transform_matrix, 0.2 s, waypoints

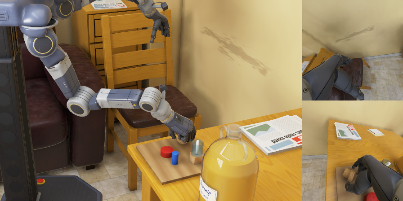R 589 -236 39, 7 32 -94, 97 -24 -1, 33, tips 15 14 124, 15 80 125, 6 43 74, -10 40 66, -22 39 59. L 520 236 271, 3 -5 -100, -63 -77 2, 96, tips 15 12 123, 21 -106 124, 4 -106 125, -13 -107 122, -28 -104 102. Base. Camera 398 -1660 950, 4 88 -47, 100 -3 2
right matrix: 0.227 0.971 0.074 0.589 0.915 -0.238 0.325 -0.236 0.333 -0.006 -0.943 0.039; gripper: 0.033; thumb: 0.015 0.014 0.124; index: 0.015 0.080 0.125; middle: 0.006 0.043 0.074; ring: -0.010 0.040 0.066; little: -0.022 0.039 0.059
left matrix: 0.774 -0.633 0.030 0.520 -0.631 -0.774 -0.049 0.236 0.054 0.019 -0.998 0.271; gripper: 0.096; thumb: 0.015 0.012 0.123; index: 0.021 -0.106 0.124; middle: 0.004 -0.106 0.125; ring: -0.013 -0.107 0.122; little: -0.028 -0.104 0.102
base: 0.000 0.000 0.000

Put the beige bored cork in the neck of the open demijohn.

right matrix: 0.212 0.971 0.107 0.589 0.858 -0.237 0.456 -0.237 0.468 -0.004 -0.884 0.039; gripper: 0.034; thumb: 0.014 0.013 0.124
left matrix: 0.774 -0.633 0.031 0.520 -0.631 -0.774 -0.048 0.236 0.054 0.018 -0.998 0.271
